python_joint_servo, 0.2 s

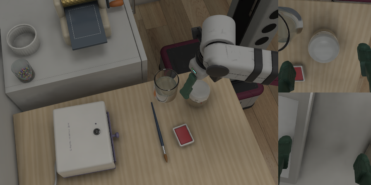R joints 51 5 56 10 -105 12, 562 -212 71, 0 0 -100, 0 100 0, 100. L joints -10 59 119 -122 96 -50, 265 340 60, 0 0 -100, -95 -31 0, 100. Torso joints 771. Camera 502 670 800, -8 -42 -90, -97 25 -3
right.servo_j([0.883, 0.091, 0.985, 0.169, -1.827, 0.206])
right.gripper.move(0.100)
left.servo_j([-0.166, 1.024, 2.076, -2.125, 1.680, -0.876])
left.gripper.move(0.100)
torso.move(0.771)

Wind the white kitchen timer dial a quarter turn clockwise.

right.servo_j([0.882, 0.091, 0.986, 0.169, -1.827, 0.206])
left.servo_j([-0.138, 1.128, 2.124, -2.015, 1.682, -0.798])
